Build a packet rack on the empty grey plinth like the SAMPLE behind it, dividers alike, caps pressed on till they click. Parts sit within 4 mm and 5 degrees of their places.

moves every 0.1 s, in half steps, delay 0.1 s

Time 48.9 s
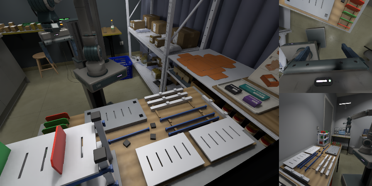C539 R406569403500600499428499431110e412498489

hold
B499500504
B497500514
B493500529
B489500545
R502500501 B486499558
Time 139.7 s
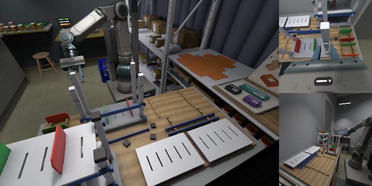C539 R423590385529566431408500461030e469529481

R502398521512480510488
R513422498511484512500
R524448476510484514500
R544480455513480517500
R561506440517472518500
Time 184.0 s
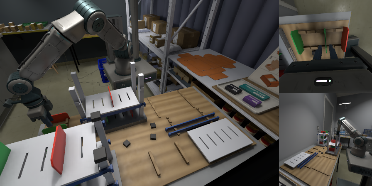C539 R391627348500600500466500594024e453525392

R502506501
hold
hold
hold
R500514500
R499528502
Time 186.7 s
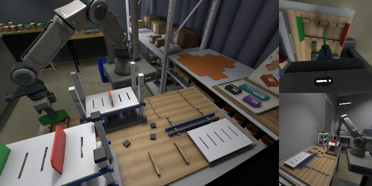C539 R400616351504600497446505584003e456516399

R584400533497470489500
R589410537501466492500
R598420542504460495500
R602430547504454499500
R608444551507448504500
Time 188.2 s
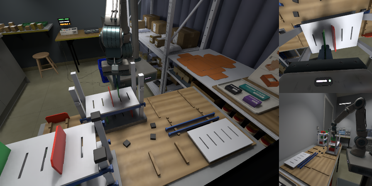C539 R472596378493600507404495472003e477488447

R503540499
R500518500
hold
hold
hold
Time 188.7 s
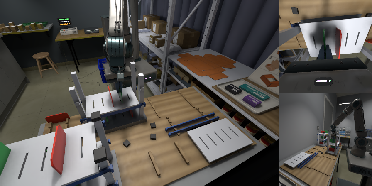C539 R473603378493600506406495467003e479490442

hold
R498502499
R498508499
R498510499499500502500
R500510500
R502508501
R503504503
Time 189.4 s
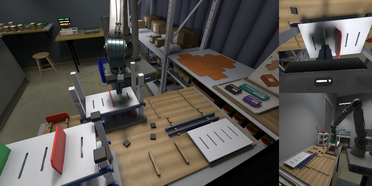C539 R473605378492600506406494467003e479490441

R505504504
R508504502
hold
R503502499
R499502497499500497500
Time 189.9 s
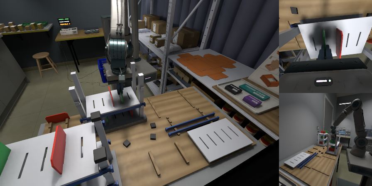C539 R474606378492599506406494467003e480490440

R497502497497500495500
R494502498496500494500
R496504501492500491500
R496506501492500491500
R495506503492500493500
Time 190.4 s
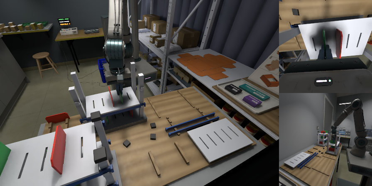C539 R473607378497600502406498467003e478490442

R497506503495500496500
R501504504
hold
R502502501
hold
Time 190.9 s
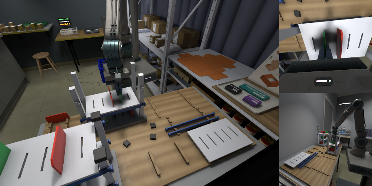C539 R473608378500600499406499467003e477489443

hold
R500502500501500498521
hold
R500502500500500500500
hold
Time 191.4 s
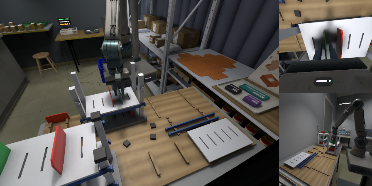C539 R473608378500600499406500467024e477489442

hold
hold
hold
hold
R500480500
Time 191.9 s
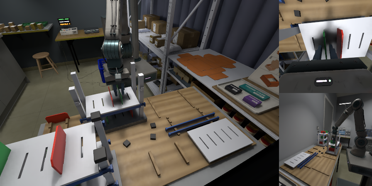C539 R473608378500600499406500467024e477489442

R500460500
R502438501500506500500
R510432503502514501500
R537434508503526499500
R569444514504536495488
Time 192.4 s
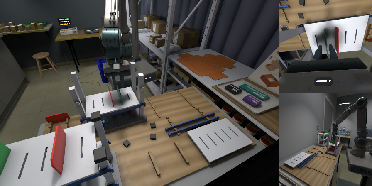C539 R474596379500600500404500473024e475488450

R603458520504540493500
R621472522504542493500
R634492515504546493500
R635508505504550495500
R633526492506556496500
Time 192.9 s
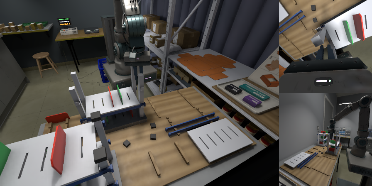C539 R502588383506600502401505509012e476487456

R630540481507560498500
R625552471509562499500
R620560465511562499500
R615564461509558497500
R613566461508552496500
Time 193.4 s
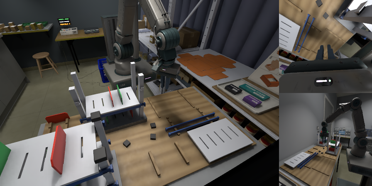C539 R537601376509599506421503561012e495494436

R611570460505544497500
R610572459505540497500
R608574457503534497500
R606574456503530497500
R604578458501528496500
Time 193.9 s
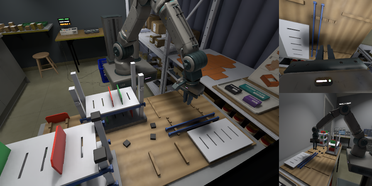C539 R562616368512599507443501582012e512506423

R599580460501528498500
R582574465501528498500
R564566472501526496500
R536552480499520496500
R514538490499512497500
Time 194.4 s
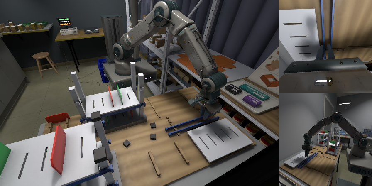C539 R584635359516599506464500593012e531527413

R501518496
R499506497500502500500
R499500497
hold
hold
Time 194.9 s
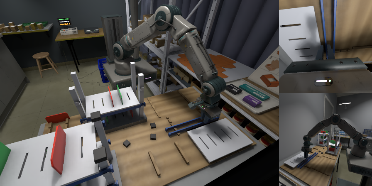C539 R584638359516599505467500594012e531529412

R500520500498500499500
R501542503
R501550503
R500540500
R498522499
hold
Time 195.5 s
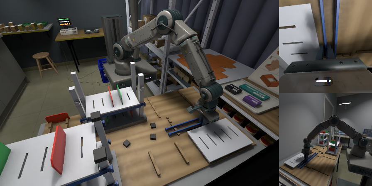C539 R584646359516599505467501594012e533534410

R500500500
R500500500501502498488
R500500500
hold
R501500498500500500500
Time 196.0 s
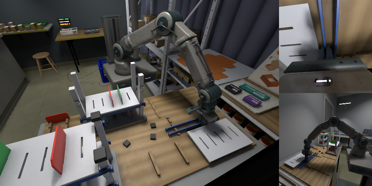C539 R584647359517598505467501594005e533534410

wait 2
R501480498
R498458499
R486428498
R468412496
R440402491
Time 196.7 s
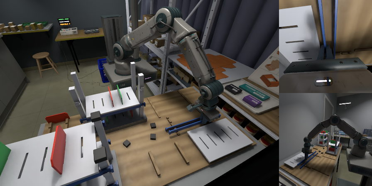C539 R583637359517598505467501595005e529526413

R413406491
R394414489
R386420489
R384426490500502500500
R383428492
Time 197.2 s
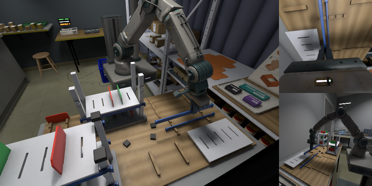C539 R562617357518598504468502595005e516512417

R383428492
R383430492
R383430492
R380432493
R378434495
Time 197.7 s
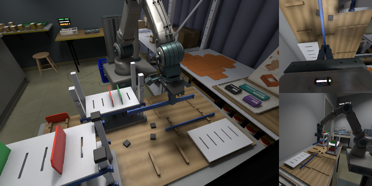C539 R529598355518598504468502595005e495498426

R377438496
R377440498501500503500
R376444500
R379454503501498503500
R386466508
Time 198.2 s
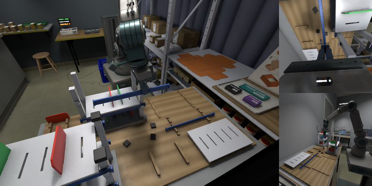C539 R502584354517598504469501595005e485493432

R410486513499498502500
R435506519
R464520520
R484524516
R497516510
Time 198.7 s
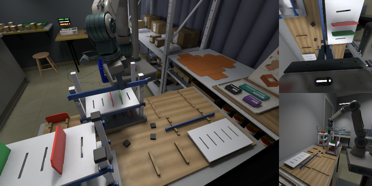C539 R481583358517599505467501594005e479491436

hold
R500500500
hold
hold
hold
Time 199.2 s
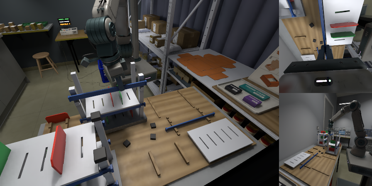C539 R481584359516599505467501594005e479491436

hold
R499500502
R498502506
R497504510501500503500
R494504511
R495506509
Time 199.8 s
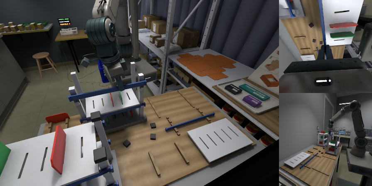C539 R480585360516599505467501595005e479491436

R496506507
R499508504
R499508502
R499508502
R499506502
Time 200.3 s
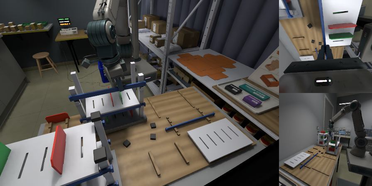C539 R480587361515599505467500594005e479491437

R500506500
R501508498
R501510498
R500510500
R500510500
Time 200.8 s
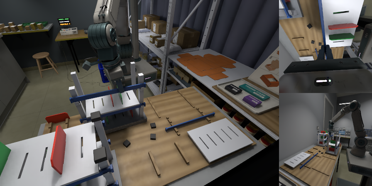C539 R480589361515599505467500594005e479492436

R500512500
R500510500
hold
hold
hold
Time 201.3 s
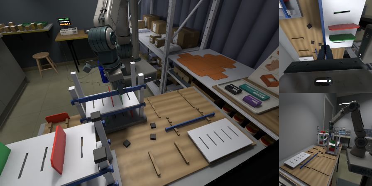C539 R480591361516599505467500594005e479492434

R500502500500500500513
hold
hold
R499500502499500502500
hold
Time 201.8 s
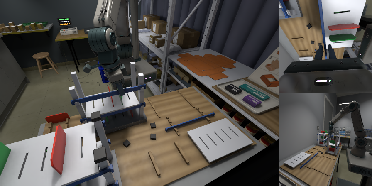C539 R480591361516599505467500594018e479492434

hold
hold
R497482497
R495462496
R497444495
R506440494
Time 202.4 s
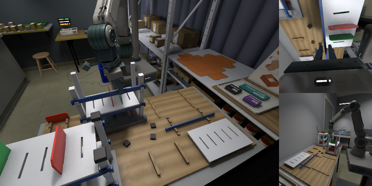C539 R479586361516599505467500594018e478491437

R533452489
R561472488
R595498486
R614516486499500497500
R623532491
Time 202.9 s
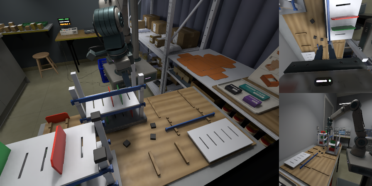C539 R490578359516599505467500594018e481491438

R622542499
R622550505
R621556509
R618560513
R613562513
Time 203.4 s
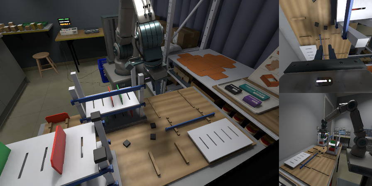C539 R521589358516599505467501594018e491494432

R611564514501500498500
R611566514
R611570514
R610572516500500500500
R608572518
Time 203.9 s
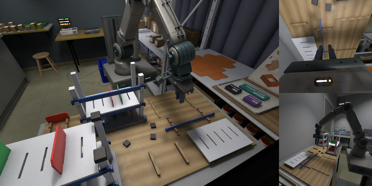C539 R549605362517598505467501594018e505502425

R606574517
R598578515
R590584514
R568582511
R546574508
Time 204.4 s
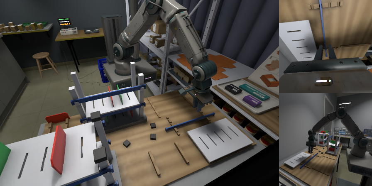C539 R575625366517598506467500594018e523516419

R522554503498500499500
R508536501
R502516501
R498506499
hold
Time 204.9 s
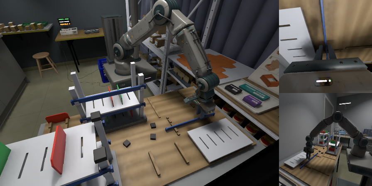C539 R581638367517598505467501594018e529524415

hold
hold
R499520502
R501540504
R501550503
R502540501
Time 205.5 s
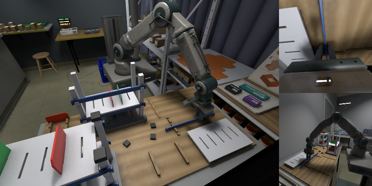C539 R581643367517598505467501594018e530526414

R500522500
hold
hold
R500500500500500500482
hold
